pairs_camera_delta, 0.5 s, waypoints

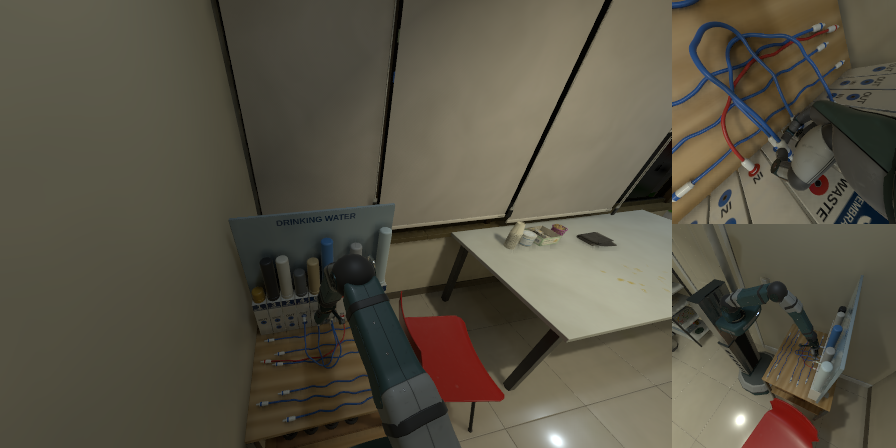R -19 419 999, 47 38 79, -81 54 22, 1, tips 17 35 106, 20 56 108, 7 45 63. Camera 1775, 0 -84 -54

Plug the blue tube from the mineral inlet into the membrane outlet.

position x=-1 y=-2 z=+4 rotation rx=+0.1 ry=+0.1 rz=-0.1 grip=-1 thumb thumb_x=+2 thumb_y=+6 thumb_z=-3 index index_x=+1 index_y=-8 index_z=-5 middle middle_x=+0 middle_y=+0 middle_z=+0
